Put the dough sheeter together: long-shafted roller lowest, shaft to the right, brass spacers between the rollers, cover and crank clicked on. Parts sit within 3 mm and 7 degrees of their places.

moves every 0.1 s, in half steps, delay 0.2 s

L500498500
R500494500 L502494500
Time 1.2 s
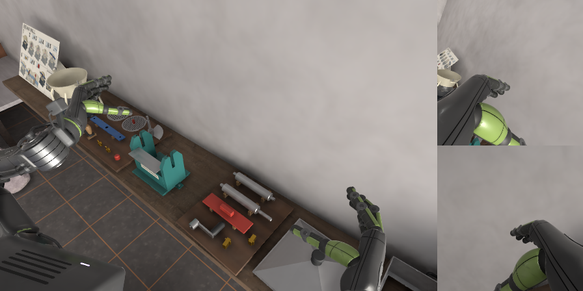C544 R541608320459519589587477544096t515488623i521606624m504606625r487607622l472604602e561671236 L432601405571528564556532424096t515512623i521394624m504394625r487393622l472396602e347635364

R500480498e500482500 L502480498e500480500
R502464498e500464498 L500462498e500466502
R502450498e500452500 L500450498e500452498
R502446500e503446504 L502446500e497444494
R500450500e503452504 L502450500e499450496
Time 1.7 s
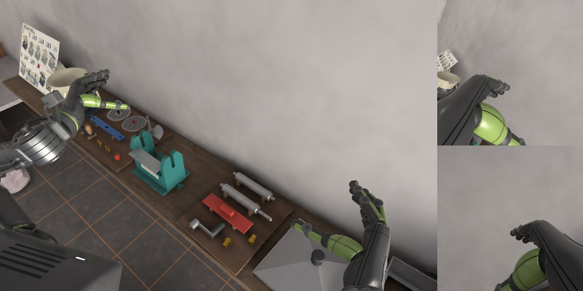C544 R541601320459519589587477544096t515488623i521606624m504606625r487607622l472604602e562664237 L432594405571528564556532424096t515512623i521394624m504394625r487393622l472396602e347627364

R500460498e500460500 L500458498e500460500
R500462498e498462498 L500460498e500464502
R502466498e497468494 L500466498e503470506
R502482500e497482494 L502482500e503486507
Re498496498 Le501498504
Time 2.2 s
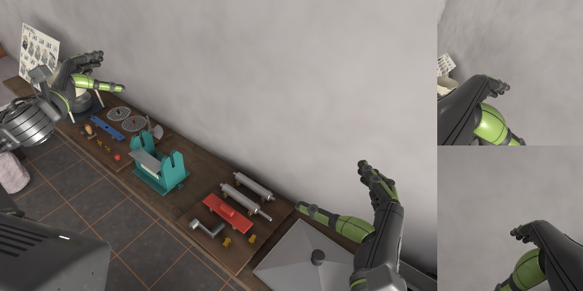C544 R541589320459519589587477544096t515488623i521606624m504606625r487607622l472604602e562653237 L432582405571528564556532424096t515512623i521394624m504394625r487393622l472396602e347616364

hold
hold
hold
hold
R500498498 L500498498
Li501500500m501500500r500516501l500505502
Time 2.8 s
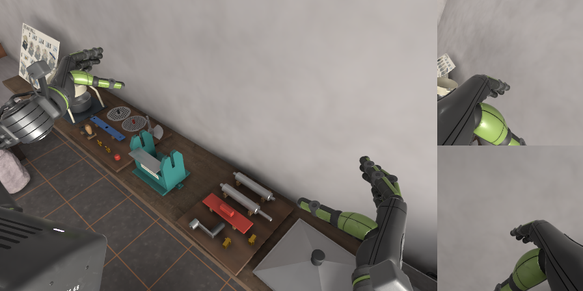C544 R541589320459519589587477544096t515488623i521606624m504606625r487607622l472604602e561653236 L432582405571528564556532424096t515512623i521394624m504394625r487393622l472396602e347616364

Li502500500r500543492l502529507
Lm502500500r502563465l506558492
Li502500500r503550448l507559464
Lr503524456l505535455
Lr501504478l501508466
Ll500500485
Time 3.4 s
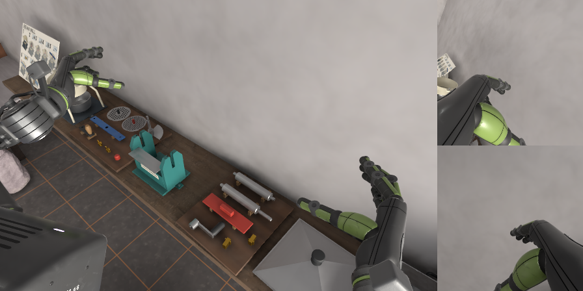C544 R541589320459519589587477544096t515488623i521606624m504606625r487607622l472604602e561653236 L432582405571528564556532424096t515512623i524395624m506394625r490460575l479462575e347616364

Lr500500496l501500494
hold
Lr500500498l500500499e492490489
Lr500500499e488482482
Le488480480
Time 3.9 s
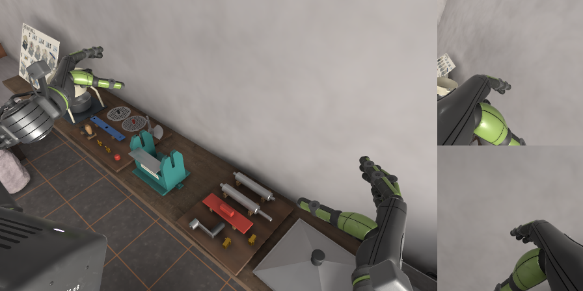C544 R541589320459519589587477544096t515488623i521606624m504606625r487607622l472604602e561653236 L432582405571528564556532424096t515512623i524395624m506394625r490460567l479461560e347615364

L502500498t500497501i500504501m500504500e488480480
L503516514494500503500t500488501i500515501m500512500e494494491
L506538533489500508500m500512500
L505550548486500511500t500487500i500511500m500512500
L500550553486502511500t500489500i500510500m500512500
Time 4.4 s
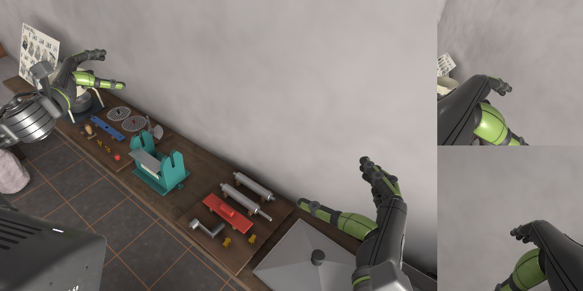C544 R541589320459519589587477544096t515488623i521606624m504606625r487607622l472604602e561653236 L432586408570532563555531423082t515503625i524408626m506404625r490460566l479461560e345613361

L500552555486502511500t500487500i500512500m500512500e553614565
L512566555484506513500t500486500i500511500m500512500e555604553
L523582555483506518500t500494500i500505500e531566525
L531584547485508519500t501486499i499506499m500507499r500499498l500500499
L540586537486512521500t500497500i500504500m500505500r500499500l501500500
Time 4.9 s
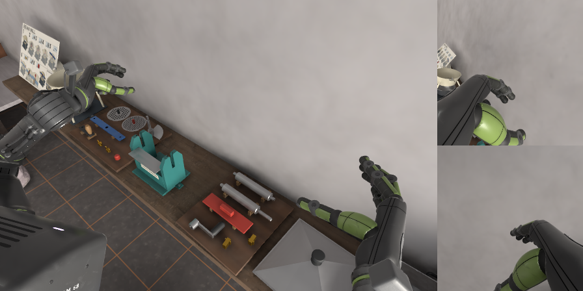C544 R541589320459519589587477544096t515488623i521606624m504606625r487607622l472604602e561653236 L435604423568550554549525416049t515485624i524422626m506420625r490460566l479461560e355635373

L546584530486514521500t500497500i500503500
L554584524488516521500t500488498i500508499m500507499r500500499l500500499
L560582517490518520500t502470491i499516496m500515495r500500497l500500498
L565582508490520522500t500502500i500499500m500499500r500501500l500499500
L569578501492520522500r500500501l500500501
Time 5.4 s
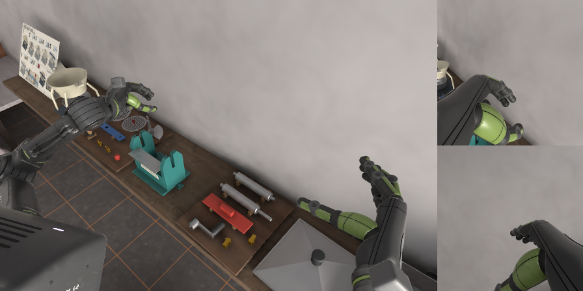C544 R541589320459519589587477544096t515488623i521606624m504606625r487607622l472604602e561653236 L448629431562568538532522408023t516469622i523432624m506431624r490460565l479461559e362643377

L572576494494522522500
L575572488494524522500
L576568481496524523500
L579566477498526523500
L580564470500528522500
